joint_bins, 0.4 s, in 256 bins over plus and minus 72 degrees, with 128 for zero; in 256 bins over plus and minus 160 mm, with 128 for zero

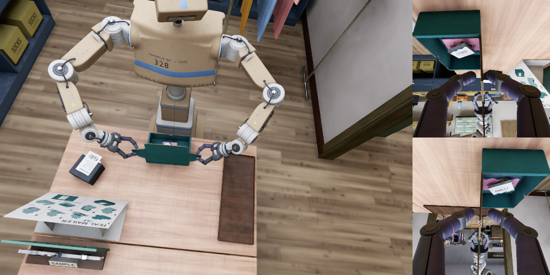R joints 84 38 -101 74 -44 34 -44, 464 -155 188, -2 71 -71, -100 -1 1, 19, tips 0 -18 146, 0 17 147. L joints 91 40 -115 81 -30 35 -34, 459 163 190, 0 -71 -71, 100 2 -2, 15, tips 0 17 146, 0 -15 146. Torso joints 640. Base. Camera 887 84 1303, -43 9 -90, -6 99 13

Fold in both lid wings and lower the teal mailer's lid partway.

128 128 128 128 128 128 128 12 128 134 129 128 122 128 128 128 128 128 128 128 128 6 128 121 128 128 135 128 128 128 128 128
